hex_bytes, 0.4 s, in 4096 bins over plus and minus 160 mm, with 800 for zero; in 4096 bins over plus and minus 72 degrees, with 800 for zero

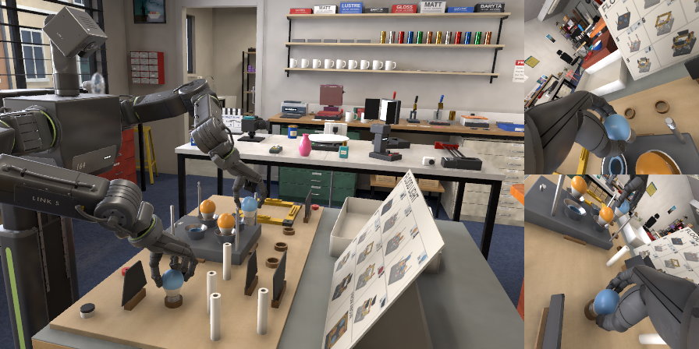R -169 407 708, 0 100 0, 81 0 59, 38, tips 13 14 104, 20 64 105, 5 65 105, -8 36 47, -18 35 43. L -24 334 960, 1 100 -1, -97 0 -25, 38, tips 12 -14 104, 20 -64 106, 5 -64 105, -9 -36 47, -18 -35 43. Base. Camera 476, 1 26 97, 100 -3 0

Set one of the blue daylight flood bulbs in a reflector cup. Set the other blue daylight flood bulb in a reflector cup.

8047FF801800800800B718008008008008008008008008008008008008008008004DE8F57F97FE7E7523B88800800800800800800800800800800800800800800800800800800
